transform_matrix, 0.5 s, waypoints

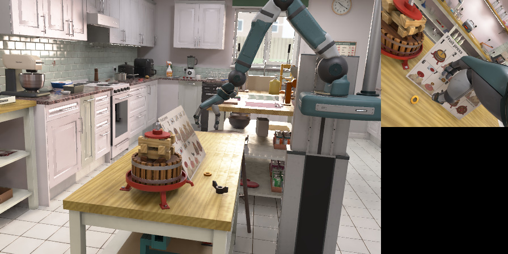R 107 -485 231, 0 0 -100, 7 -100 0, 55, tips 15 12 124, 22 82 125, 4 82 125. Base. Camera 1544 -230 531, -95 -22 -21, -23 97 4
matrix: 0.998 0.069 -0.002 0.107 0.069 -0.998 0.003 -0.485 -0.002 -0.003 -1.000 0.231; gripper: 0.055; thumb: 0.015 0.012 0.124; index: 0.022 0.082 0.125; middle: 0.004 0.082 0.125
base: 0.000 0.000 0.000

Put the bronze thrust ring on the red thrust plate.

matrix: 0.999 0.052 0.004 0.100 0.052 -0.999 -0.004 -0.475 0.003 0.005 -1.000 0.024; thumb: 0.015 0.011 0.124
